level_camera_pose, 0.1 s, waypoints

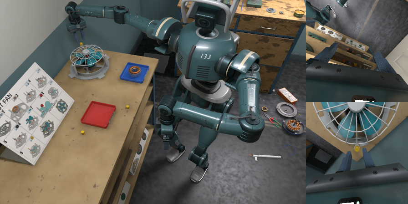R -489 917 1358, 0 100 -1, -78 -1 -63, 32. L 43 919 609, 0 100 1, -4 1 -100, 110. Base. Camera 1065, -1 75 66, 100 2 0
R378729590500600499422499437032 L511730402500600501496501400110 B500500500

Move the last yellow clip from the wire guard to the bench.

R378731590499600500422499438032
